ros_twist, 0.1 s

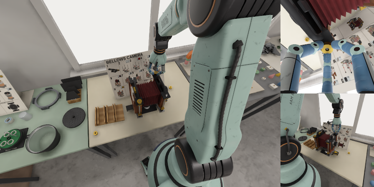R 441 -140 258, 1 -1 -100, 95 30 1, 19, tips 0 -17 146, 15 9 146, -15 9 146. Base. Camera 33 178 771, 50 -26 -83, -46 -89 0

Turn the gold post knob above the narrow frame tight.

twist: {linear: {x: 0.000, y: 0.000, z: 0.000}, angular: {x: 0.00, y: 0.00, z: 0.00}}
gripper: {position: 0.005}
thumb: {thumb_x: 0.000, thumb_y: -0.060, thumb_z: 0.030}
index: {index_x: 0.080, index_y: 0.050, index_z: 0.040}
middle: {middle_x: -0.070, middle_y: 0.050, middle_z: 0.040}
cmd_vel: {linear: {x: 0.000, y: 0.000}, angular: {z: 0.00}}
